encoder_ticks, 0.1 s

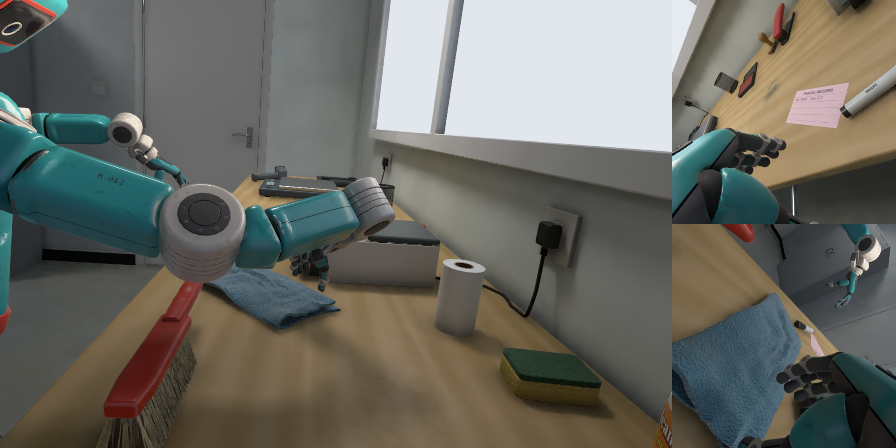R joints 63 49 -25 50 96 -101 -96, 391 -283 63, 17 15 -98, 3 99 15, 43, tips 10 4 82, 14 57 83, 3 57 83, -8 58 80, -18 59 72. L joints 94 58 -84 96 72 -57 27, 440 189 103, 6 -1 -100, -97 25 -6, 63, tips 10 8 81, 14 -68 82, 3 -70 83, -9 -70 81, -18 -67 68. Torso joints 325. Camera -61 -677 287, 77 60 -22, 63 -77 9
2764,2602,1758,2611,3140,897,951,43,10,4,82,14,57,83,3,57,83,-8,58,80,-18,59,72,3115,2713,1087,3141,2866,1397,2360,63,10,8,81,14,-68,82,3,-70,83,-9,-70,81,-18,-67,68,325

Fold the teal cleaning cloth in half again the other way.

2766,2597,1755,2596,3137,895,952,43,10,4,82,14,57,83,3,57,83,-8,58,80,-18,58,72,3115,2713,1087,3141,2866,1397,2359,63,10,7,81,14,-70,82,3,-70,83,-8,-70,80,-18,-67,68,325
